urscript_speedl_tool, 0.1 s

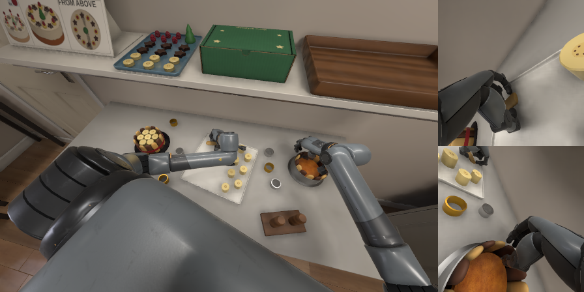R 391 589 357, 15 97 17, -47 -9 88, 27, tips 16 25 124, 25 68 124, 6 69 124, -13 40 66. L -22 653 456, -37 93 4, 7 7 -100, 18, tips 17 -22 108, 26 -70 108, 6 -44 75, -13 -40 66. Base. Head 30 56. Camera 659, 0 83 56, 100 0 0

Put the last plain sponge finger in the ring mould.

speedl(in_tool([-0.012, 0.004, -0.055, 0.00, 0.00, 0.00]), a=5) # right
rq_move(184) # right
set_thumb([0.000, 0.000, 0.000]) # right
set_index([0.000, 0.000, 0.000]) # right
set_middle([0.000, 0.000, 0.000]) # right
set_ring([0.000, 0.000, 0.000]) # right
speedl(in_tool([0.000, 0.000, 0.000, 0.00, 0.00, 0.00]), a=5) # left
rq_move(224) # left
set_thumb([0.000, 0.000, 0.000]) # left
set_index([0.000, 0.000, 0.000]) # left
set_middle([0.000, 0.000, 0.000]) # left
set_ring([0.000, 0.000, 0.000]) # left
set_base([0.000, 0.000, 0.00])
set_head([0.00, 0.00])
